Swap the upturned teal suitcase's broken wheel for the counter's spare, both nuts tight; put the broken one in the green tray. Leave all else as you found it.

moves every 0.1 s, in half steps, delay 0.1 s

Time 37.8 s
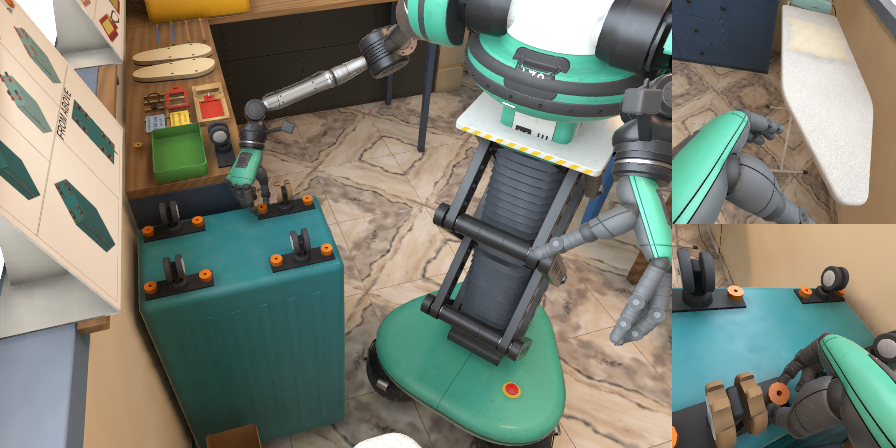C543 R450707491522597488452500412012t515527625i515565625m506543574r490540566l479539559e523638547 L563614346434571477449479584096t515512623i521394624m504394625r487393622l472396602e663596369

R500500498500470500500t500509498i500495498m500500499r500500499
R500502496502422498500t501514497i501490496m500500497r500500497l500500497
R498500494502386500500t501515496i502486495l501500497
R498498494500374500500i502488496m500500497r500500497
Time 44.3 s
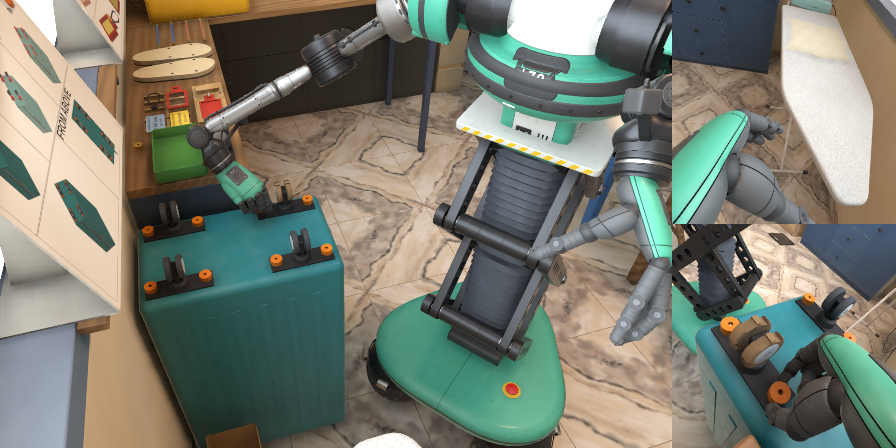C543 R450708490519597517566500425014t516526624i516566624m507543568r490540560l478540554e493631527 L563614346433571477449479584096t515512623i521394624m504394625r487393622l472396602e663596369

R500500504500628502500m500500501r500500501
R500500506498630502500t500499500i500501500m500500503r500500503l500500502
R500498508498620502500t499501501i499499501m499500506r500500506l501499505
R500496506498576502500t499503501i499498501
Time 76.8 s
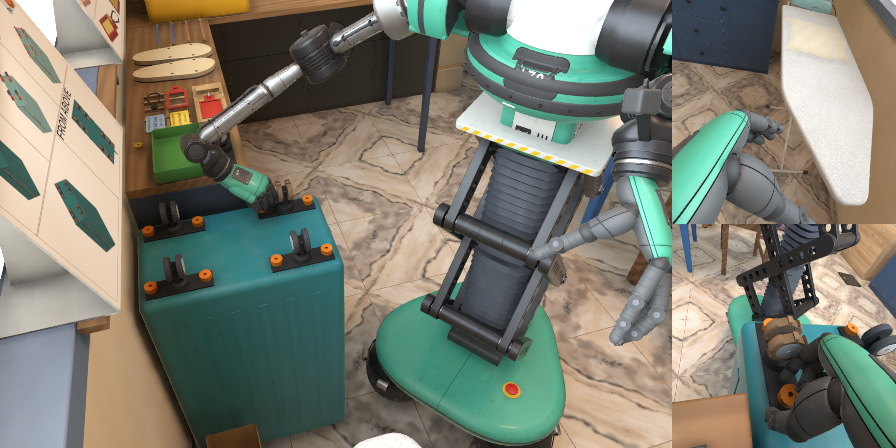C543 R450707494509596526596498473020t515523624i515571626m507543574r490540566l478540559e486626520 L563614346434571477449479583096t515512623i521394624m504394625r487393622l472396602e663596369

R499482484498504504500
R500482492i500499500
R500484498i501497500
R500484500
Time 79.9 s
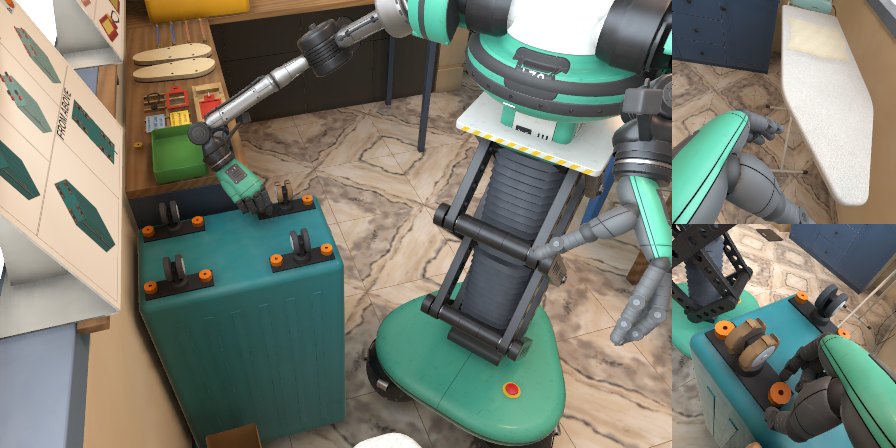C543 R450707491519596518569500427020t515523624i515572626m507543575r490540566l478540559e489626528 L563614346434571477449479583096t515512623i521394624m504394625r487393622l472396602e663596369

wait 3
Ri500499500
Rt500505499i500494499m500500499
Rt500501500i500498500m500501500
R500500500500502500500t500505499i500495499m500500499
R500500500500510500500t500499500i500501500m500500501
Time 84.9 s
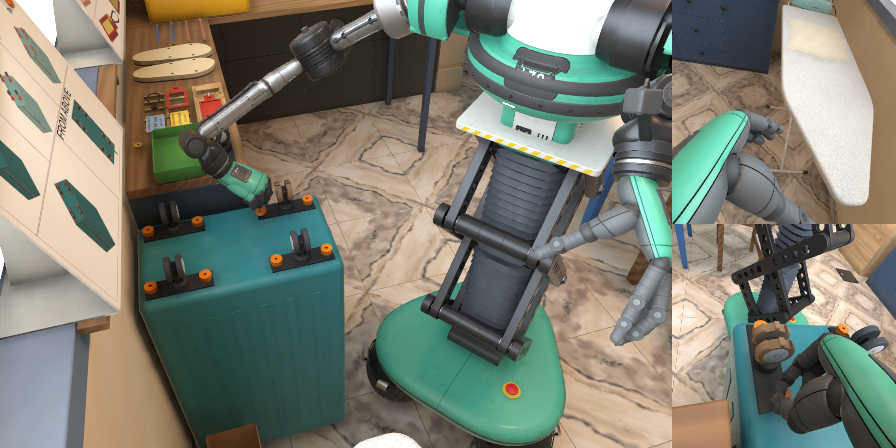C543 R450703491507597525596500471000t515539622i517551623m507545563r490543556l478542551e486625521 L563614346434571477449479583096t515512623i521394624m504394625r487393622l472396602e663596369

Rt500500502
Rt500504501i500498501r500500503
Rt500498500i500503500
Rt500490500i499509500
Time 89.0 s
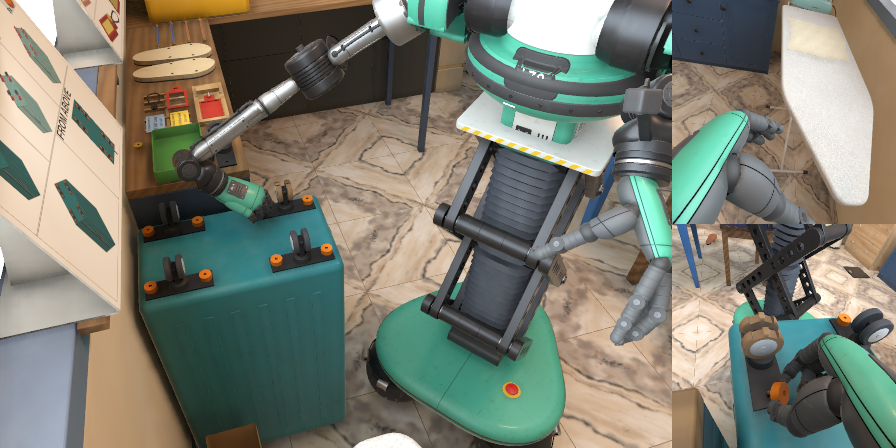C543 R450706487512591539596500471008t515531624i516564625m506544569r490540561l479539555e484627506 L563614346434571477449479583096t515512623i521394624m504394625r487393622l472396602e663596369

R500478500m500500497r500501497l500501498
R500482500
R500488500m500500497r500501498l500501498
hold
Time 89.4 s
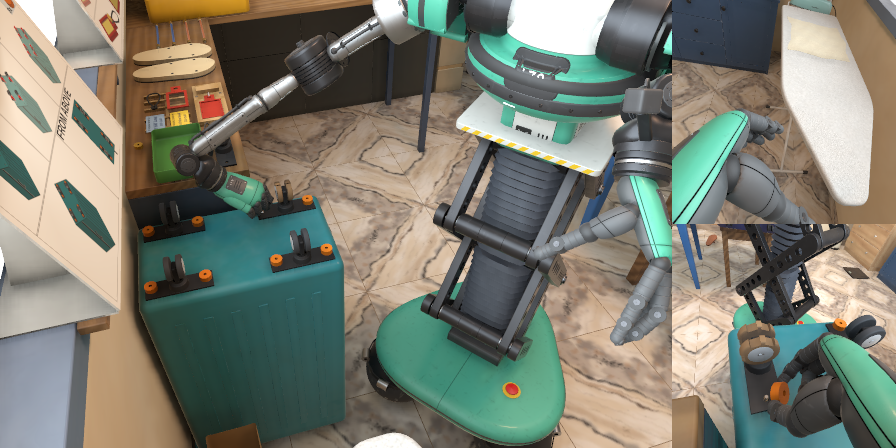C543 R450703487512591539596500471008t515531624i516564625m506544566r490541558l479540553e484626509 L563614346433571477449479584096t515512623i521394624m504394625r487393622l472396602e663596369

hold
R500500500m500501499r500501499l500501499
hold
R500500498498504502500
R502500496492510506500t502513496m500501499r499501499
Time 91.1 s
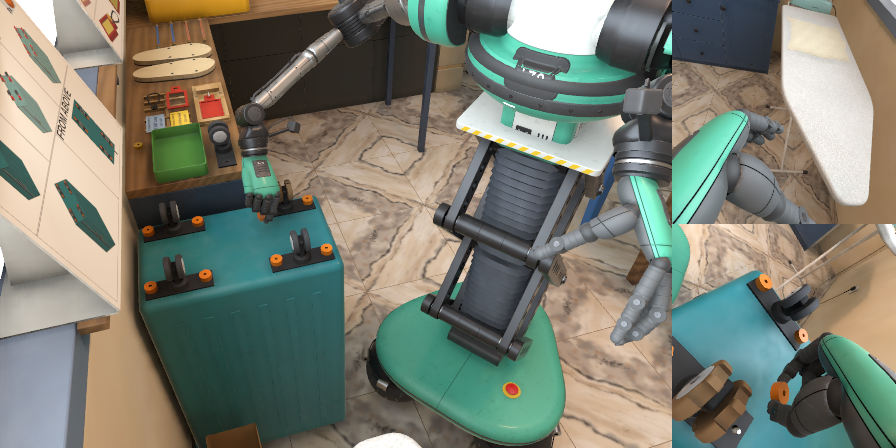C543 R454702478477597495541505409009t516531624i516564625m506545562r490543556l478542551e506621552 L563614346433571477449479584096t515512623i521394624m504394625r487393622l472396602e663596369

R509516486485524517500
R509526486
R507528488498504502500
R504522492
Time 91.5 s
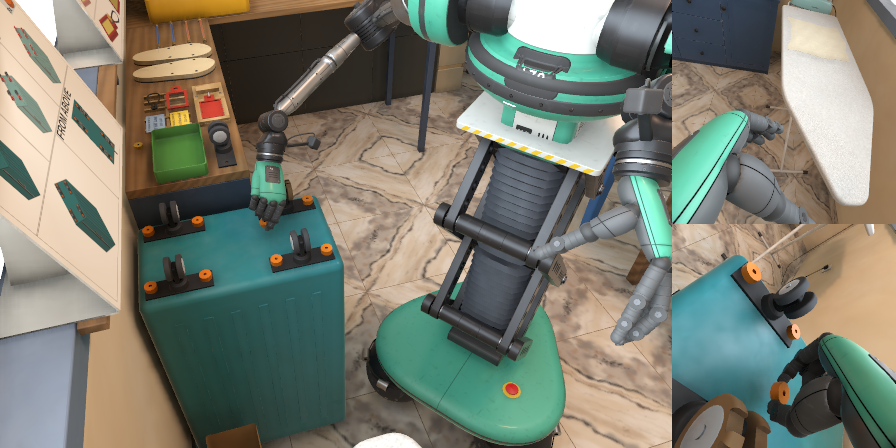C543 R455705475467594491528500404009t516531624i516564625m506545562r490543556l478542551e515624556 L563614346433571477449479583096t515512623i521394624m504394625r487393622l472396602e663596369

R504514496
hold
hold
hold
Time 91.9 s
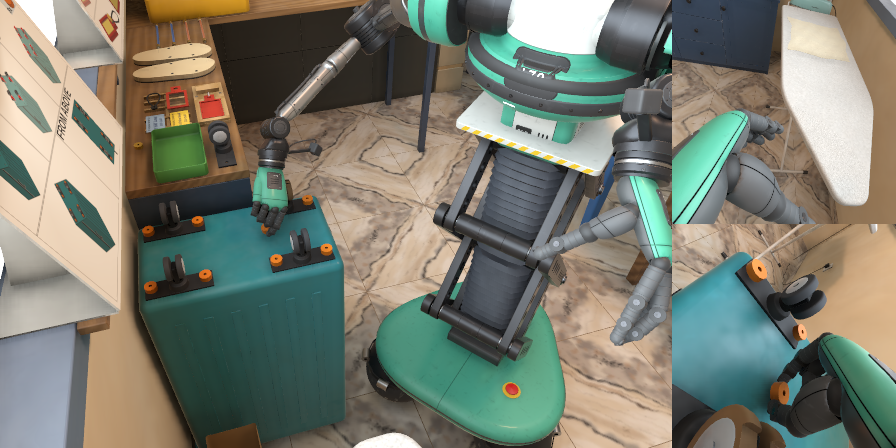C543 R456708474467594491527500404009t516531624i516564625m506545562r490543556l478542551e515626554 L563614346433571477449479584096t515512623i521394624m504394625r487393622l472396602e663596369

hold
R500500500
R500502500
R500504500
R500504500
R500504500
R500504500
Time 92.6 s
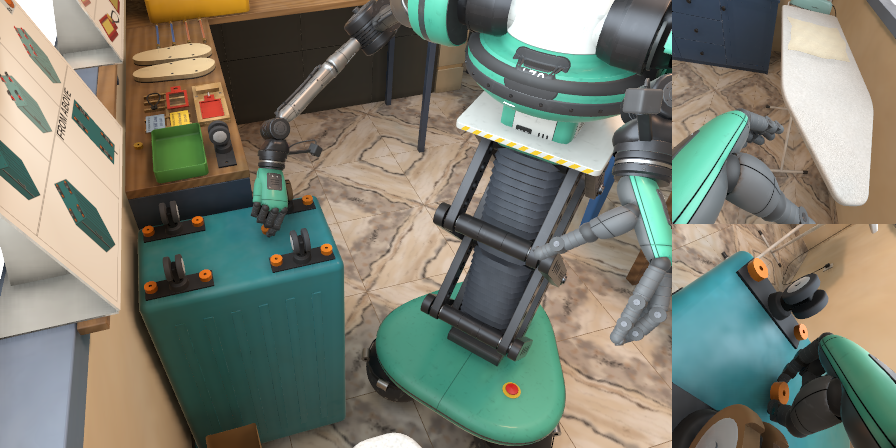C543 R456709474467594491527500404009t516531624i516564625m506545562r490543556l478542551e515626554 L563614346434571477449479583096t515512623i521394624m504394625r487393622l472396602e663596369

R500506500
R500500500
hold
hold
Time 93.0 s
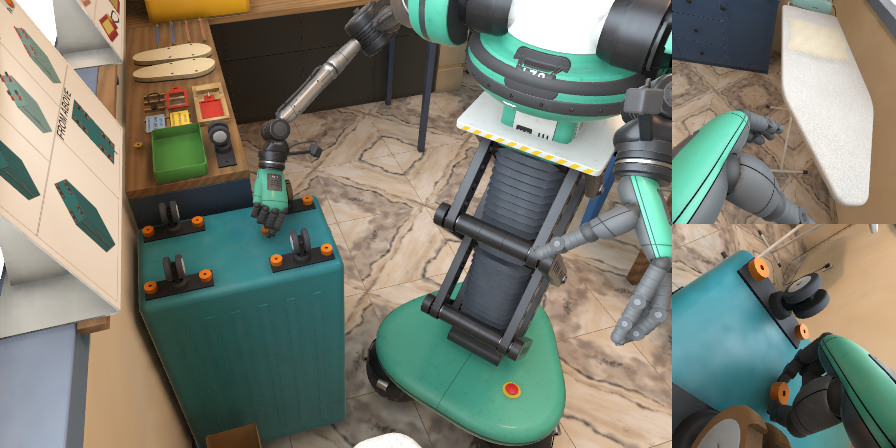C543 R456709474467594491527500404009t516530624i516564625m506545562r490543556l478542551e515627554 L563614346433571477449479583096t515512623i521394624m504394625r487393622l472396602e663596369

hold
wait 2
Rt501511497i501489497
Rt500505499i500495499
Rt500499500i500501500
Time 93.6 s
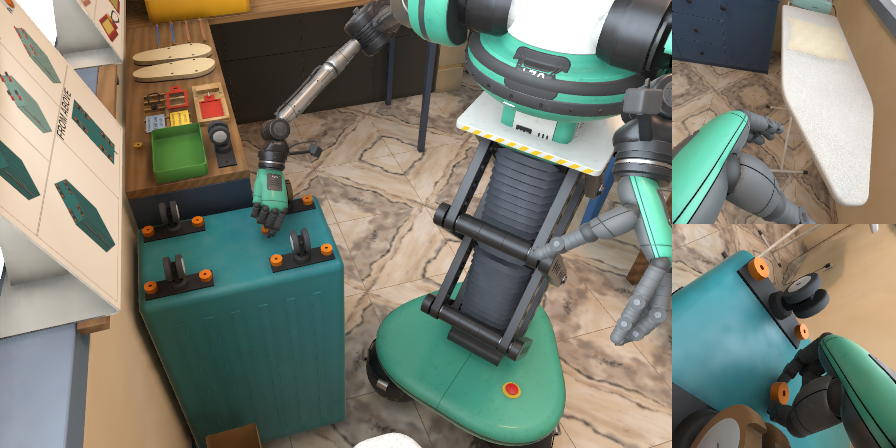C543 R456709474467594491527500404009t516530624i516564625m506545562r490543556l478542551e515627554 L563614346434571477449479583096t515512623i521394624m504394625r487393622l472396602e663596369

Rt500499500
Rt500498500i500502500
Rt500498500i500502500
Rt500496500i500504500
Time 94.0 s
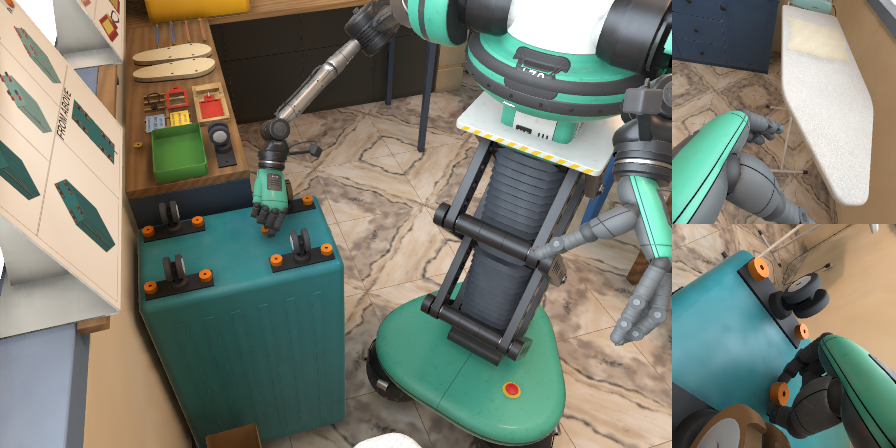C543 R456709474467594491527500404012t515528624i516566625m506545562r490543556l478542551e515627554 L563614346434571477449479583096t515512623i521394624m504394625r487393622l472396602e663596369

Ri500504500
Ri501504500
Ri501503500
hold
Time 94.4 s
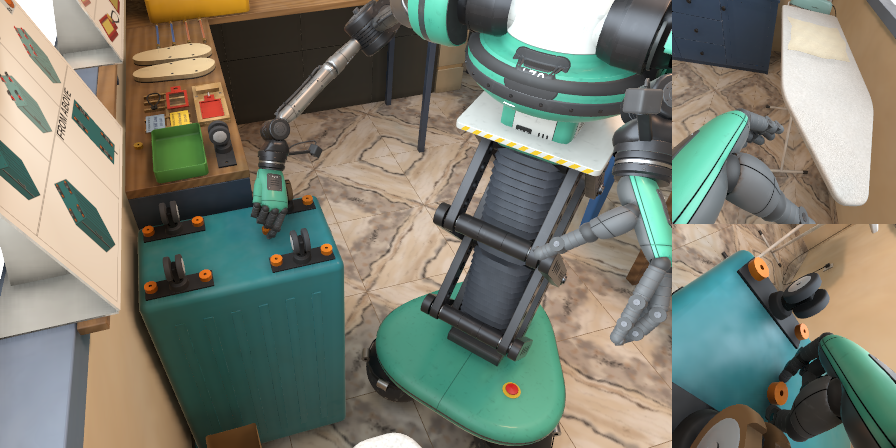C543 R456709474467594491527500404018t515525624i516569625m506545562r490543556l478542551e515627554 L563614346434571477449479583096t515512623i521394624m504394625r487393622l472396602e663596369

hold
hold
R500488500
R500476500
R498460498498506496500t500499500i499499500m500499503r500499502l500499502
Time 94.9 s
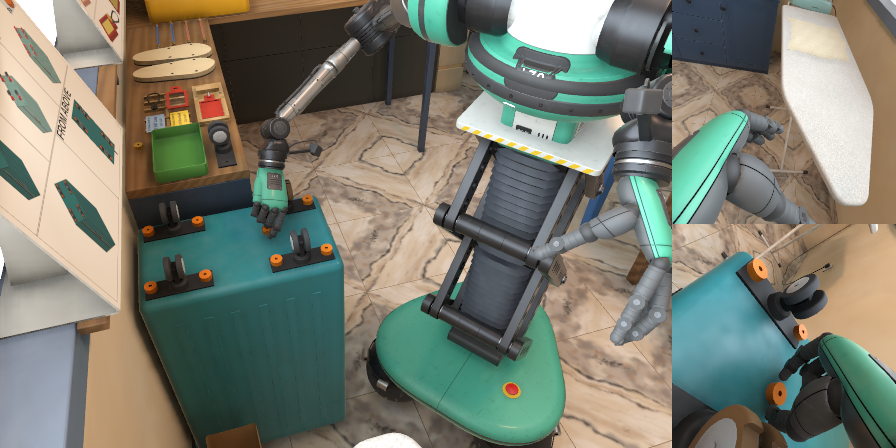C543 R456708474467594491527500404019t515524624i517571625m506545562r490543556l478542551e515626554 L563614346434571477449479583096t515512623i521394624m504394625r487393622l472396602e663596369

R498450498498516488500t500498500m500498507r500499504l500499503
R496450498495534476500m500498508r501497505l501497504
R494458498493548466500i499500500m500499507r500499506l501499505
R494464498492558458500m500500505r500500504
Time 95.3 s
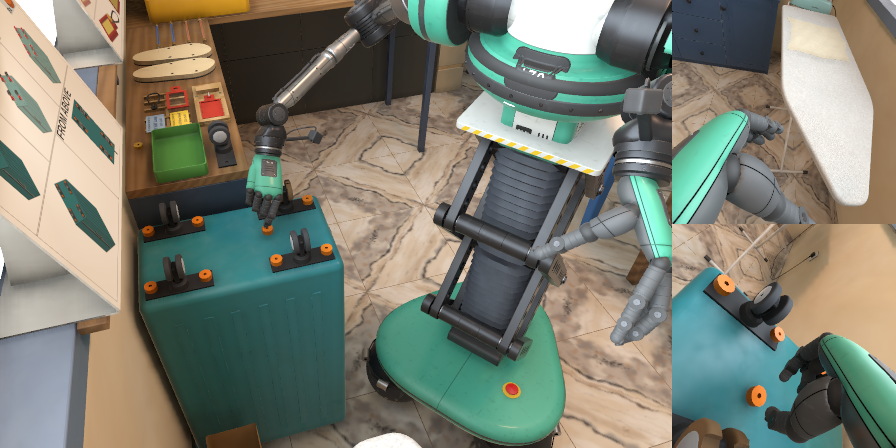C543 R456699474477597493511496401019t515523624i516570625m506543570r490540560l478539554e515623557 L563614346433571477449479584096t515512623i521394624m504394625r487393622l472396602e663596369

R492468500492564454500m500500502r500500504l500500503
R492470500490566454500m500500502r500500502
R494472502490568456500m500501502r500500502l500500502
R500474506490570460500e520498511
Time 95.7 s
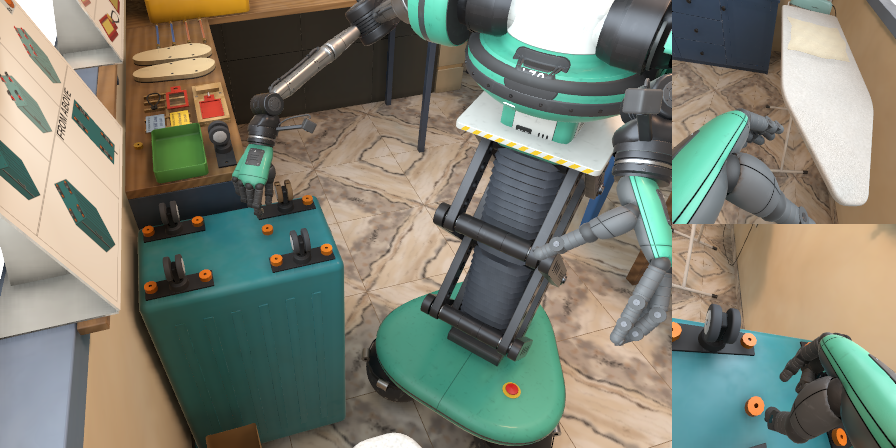C543 R455692474504600491466493406019t515523624i515571625m506543573r490540565l478539558e516622557 L563614346434571477449479583096t515512623i521394624m504394625r487393622l472396602e663596369

R510480510491572468500r500500501
R525490517493574480500
R535494523498578492500
R541498524498580498500e631562483
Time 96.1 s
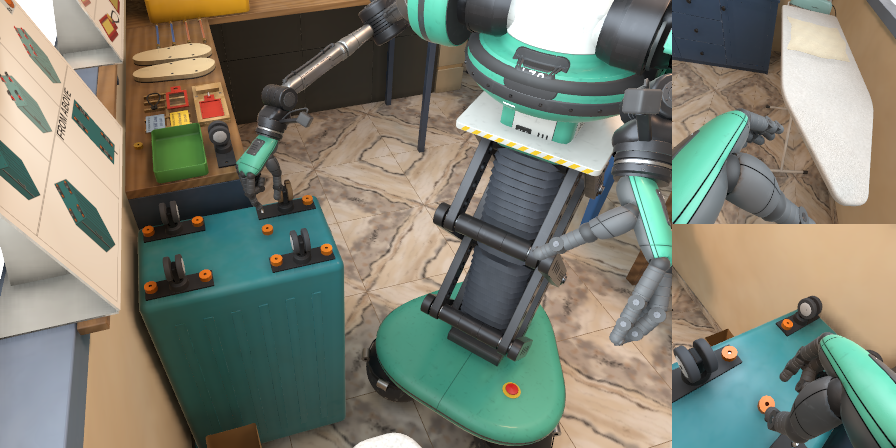C543 R459689476517597481424500435020t515523624i515571625m506544574r490540566l478539559e524623560 L563614346434571477449479583096t515512623i521394624m504394625r487393622l472396602e663596369

R541498524498582500500e646576454
R543502524500582500500e645574430
R543502522502582500500e617548435
R543502520502582498500e580524455
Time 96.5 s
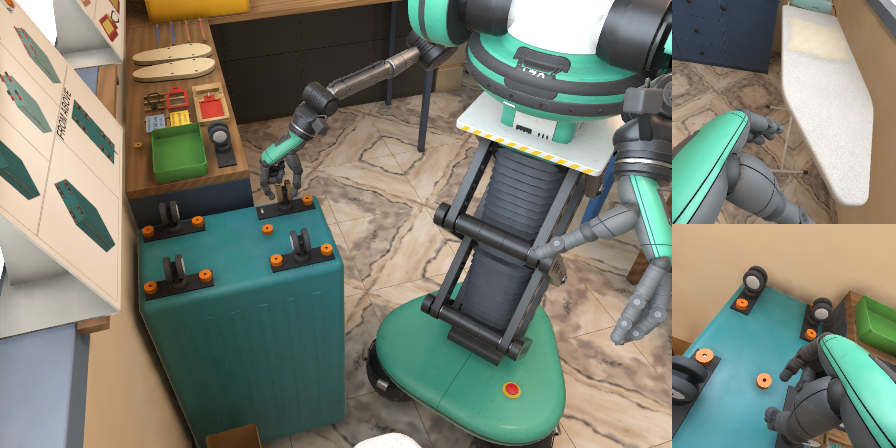C543 R466688481503596474401500487020t515523624i515571625m506544574r490540566l478539559e551636553 L563614346434571477449479583096t515512623i521394624m504394625r487393622l472396602e663596369

R543502520500580500500e549508474
R543502522500580500500e525504485
R541502522502582500500e500508490
R539504520502582498500e476514491
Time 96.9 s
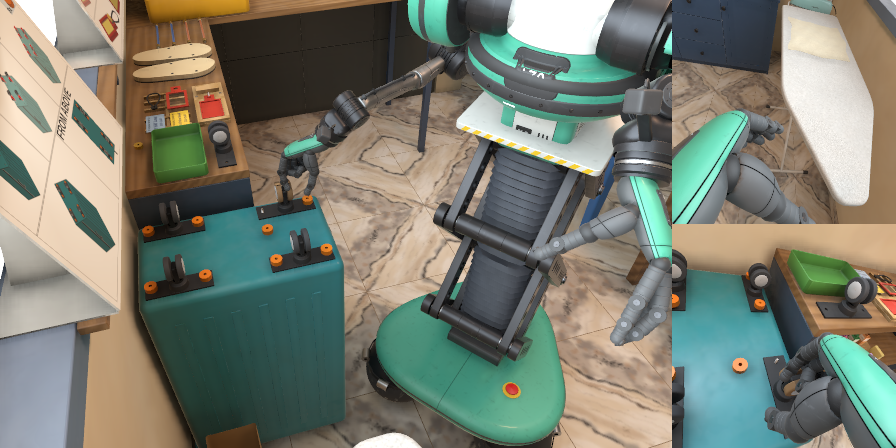C543 R474688486488596476410500543020t515523624i515571625m506544574r490540566l478539559e564639546 L563614346434571477449479583096t515512623i521394624m504394625r487393622l472396602e663596369

R533508519500582498500e458522490
R523518521500582498500e443530482
R511528522502582498500e441538468
R501534522502582498500e454544446
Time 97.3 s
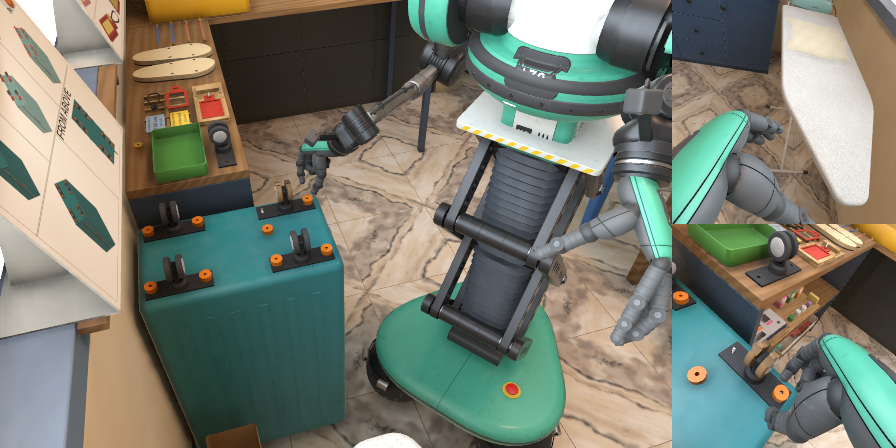C543 R479690491477596485448501585020t515523624i515571625m506544574r490540566l478539559e558643544 L563614346434571477449479583096t515512623i521394624m504394625r487393622l472396602e663596369

R495538522502580498500e475548425
R495540522502578498500e488548412
R495538520500574498500e490540412
R497528514500558498500
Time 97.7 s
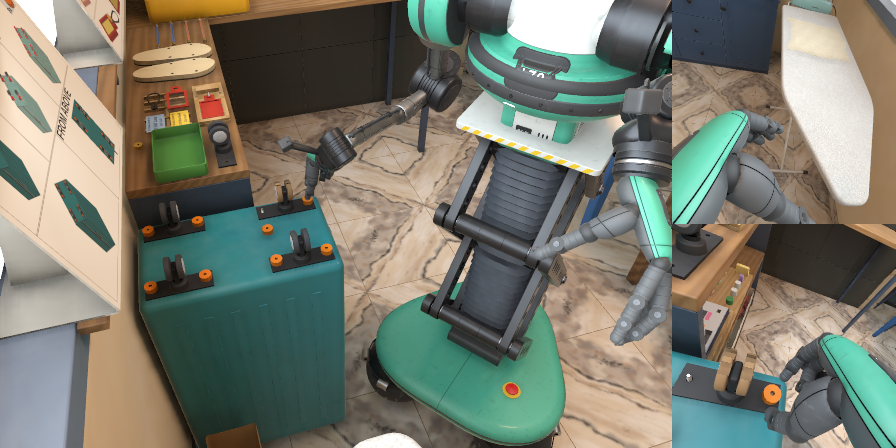C543 R478698496473596500500500600020t515523624i515571625m506544574r490540566l478539559e552652531 L563614346434571477449479583096t515512623i521394624m504394625r487393622l472396602e663596369

R496518510500538498500
R498510506500518500500
R498502502500506500500
R500500500
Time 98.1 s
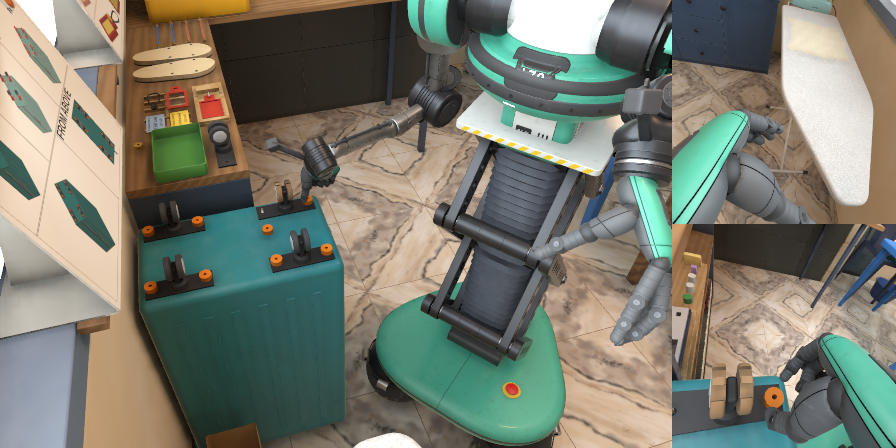C543 R477702498475597506524500597020t515523624i515571625m506544574r490540566l478539559e551655521 L563614346434571477449479583096t515512623i521394624m504394625r487393622l472396602e663596369

hold
hold
R500502502
R498504504
R498508504
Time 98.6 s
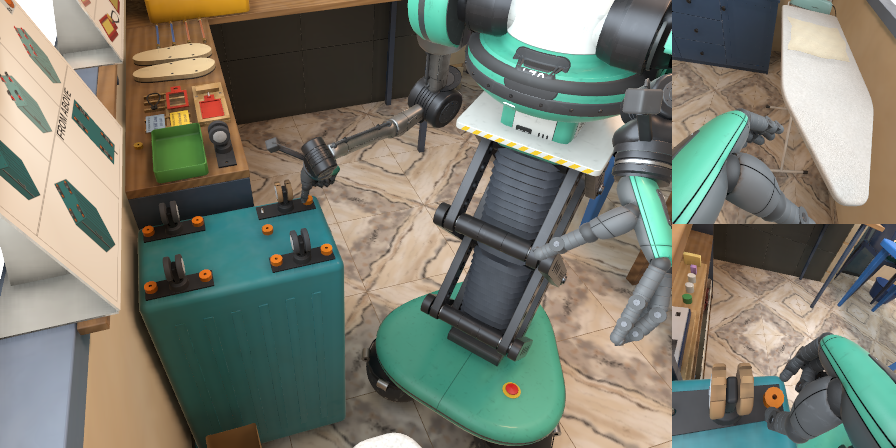C543 R477702498475597506524500597020t515523624i515571625m506544574r490540566l478539559e551655521 L563614346434571477449479583096t515512623i521394624m504394625r487393622l472396602e663596369

R498510502
R498510502
R500510500
R500510500
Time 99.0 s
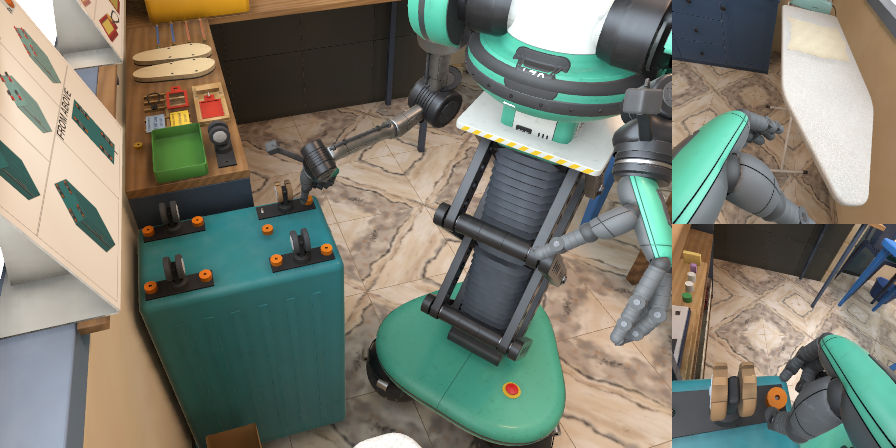C543 R477704499475597506524500597020t515523624i515571625m506544574r490540566l478539559e551655521 L563614346434571477449479583096t515512623i521394624m504394625r487393622l472396602e663596369

R500512500
R500510500
R500508500
R500506500
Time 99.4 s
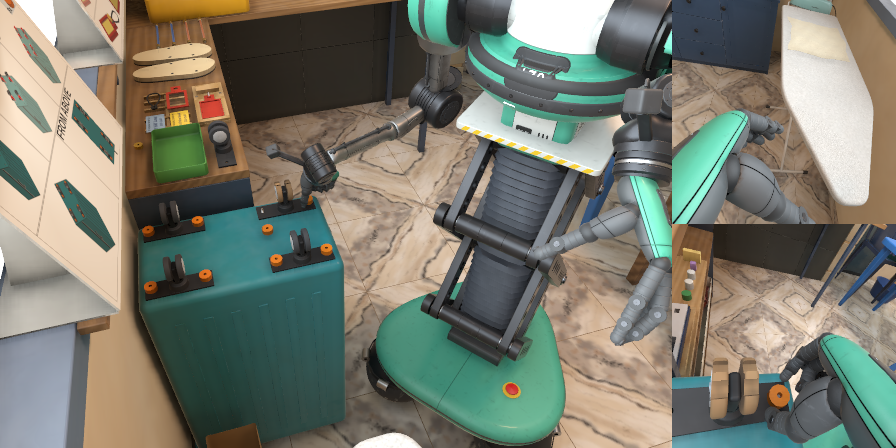C543 R477706499475597506524500597020t515523624i515571625m506544574r490540566l478539559e551656520 L563614346434571477449479583096t515512623i521394624m504394625r487393622l472396602e663596369

R500504500
R500504500
R500504500
R500506500
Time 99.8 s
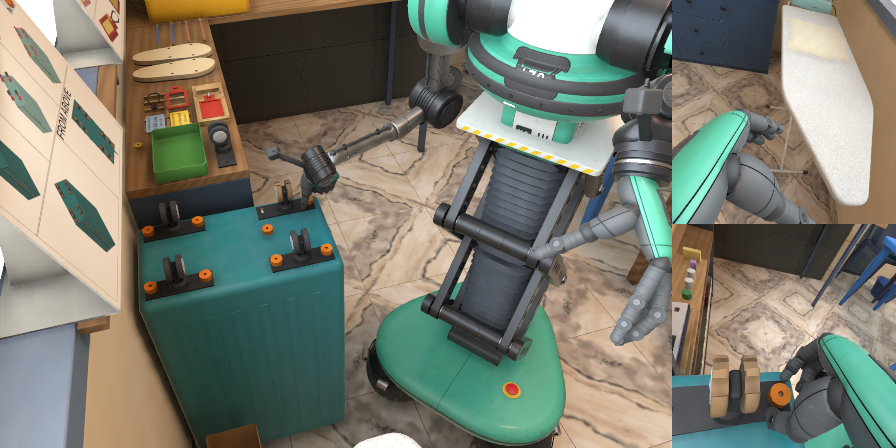C543 R477707499475597506524500597020t515523624i515571625m506544574r490540566l478539559e551656520 L563614346434571477449479583096t515512623i521394624m504394625r487393622l472396602e663596369

R500506500
R500500500
Rt500501500
Rt501507499i501494499m500500498r500500499l501500499
Rt501512498i502489498m500500497r500500497l501500497
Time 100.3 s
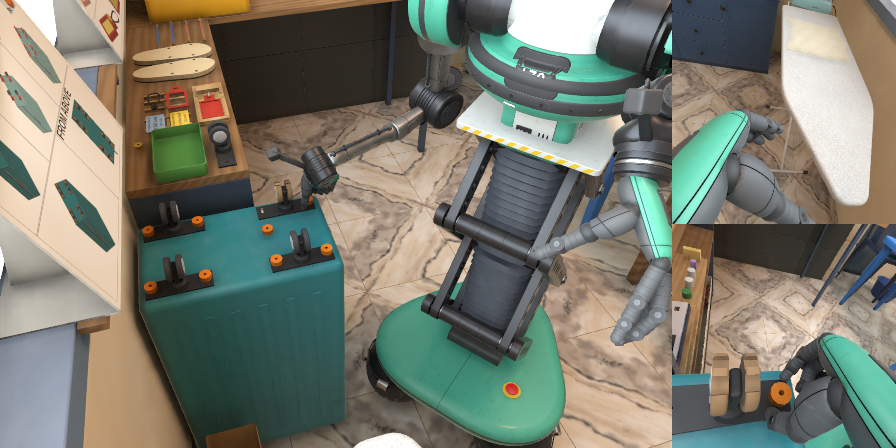C543 R477708499475597506524500597020t515522624i515571625m506544574r490540566l478539559e551656520 L563614346434571477449479583096t515512623i521394624m504394625r487393622l472396602e663596369

Rt501514497i502488497m500500497
Rt501513497i501491498m500500497r500500497
Rm500500497r500500497l501500498
R500496502t500500501i499501501m500500497l501501498
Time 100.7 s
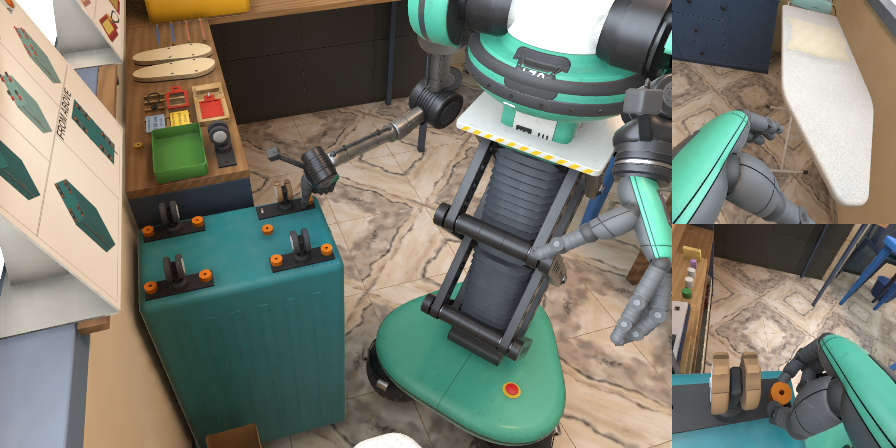C543 R477708499475597506524500597010t516529623i516564624m506544570r490540562l479539556e551656520 L563614346434571477449479583096t515512623i521394624m504394625r487393622l472396602e663596369

R500494502t500496501i499505501m500500497r500500497l500500498
R500494502m500500499r500501499l500501499
Rm500500502r500501501l500500501
Rt500496500i500504501r500500503l500499502
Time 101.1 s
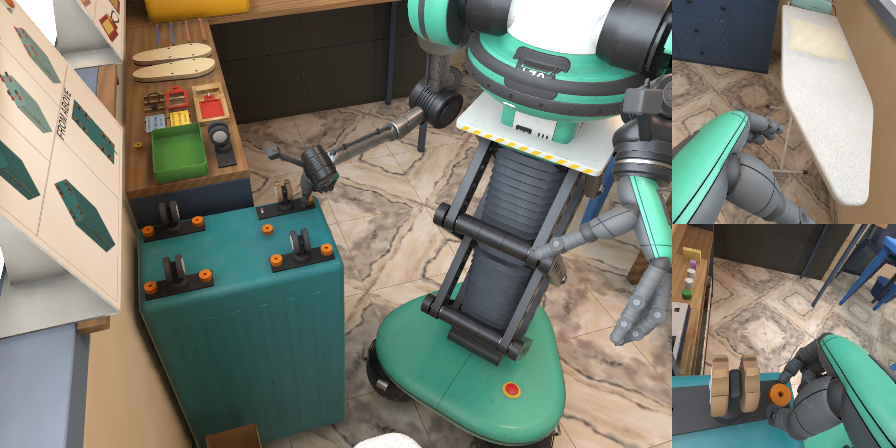C543 R477707499475597506524500597015t515526624i515568625m506544568r490541560l479540554e551656520 L563614346434571477449479584096t515512623i521394624m504394625r487393622l472396602e663596369

Rr500500502l500500502
Rm500500502r500500502l500500502
Rm500500505r500500502l500500502
Rm500500504
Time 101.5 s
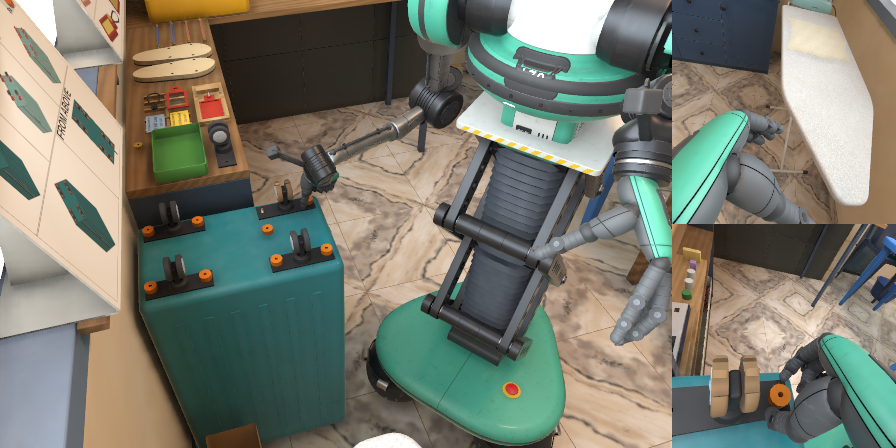C543 R477707499475597506524500597020t515522624i516572626m506544571r490541563l479540557e551656520 L563614346434571477449479583096t515512623i521394624m504394625r487393622l472396602e663596369

R500504500r500500502l500500502
R500508500r500500502
R500510500l500500501
R500510500
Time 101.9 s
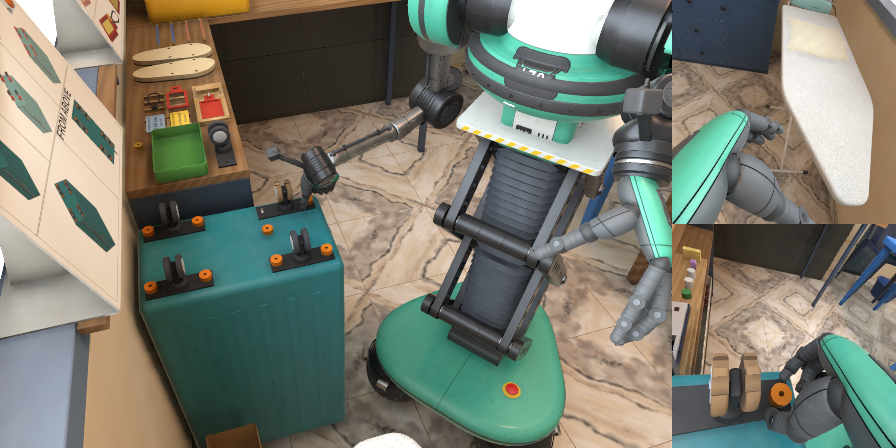C543 R477708499475597506524500597021t515522624i516572626m507544574r490541565l478540559e551656520 L563614346434571477449479583096t515512623i521394624m504394625r487393622l472396602e663596369

R500498500
hold
Ri499499499
hold
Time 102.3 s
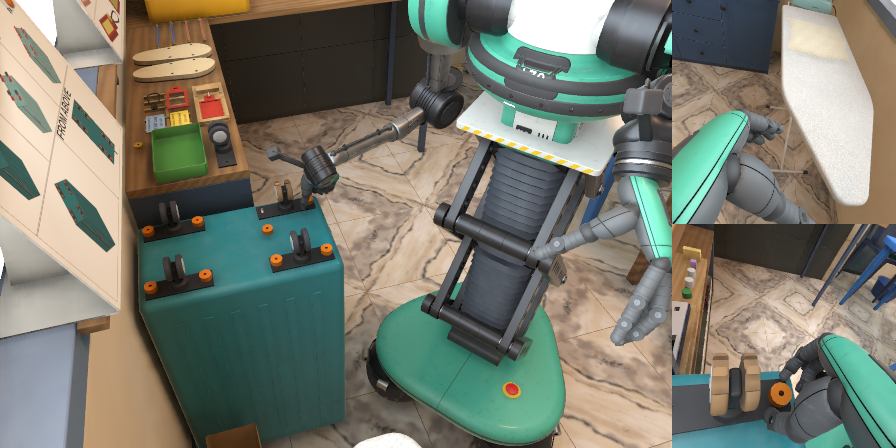C543 R477708499475597506524500597021t515522624i516572626m506544574r490541566l478540559e551656520 L563614346434571477449479583096t515512623i521394624m504394625r487393622l472396602e663596369

Ri500499500
Rt500501500i500499500
Rt500504500i500497500
R500496500t500501500i500499500
R500494500
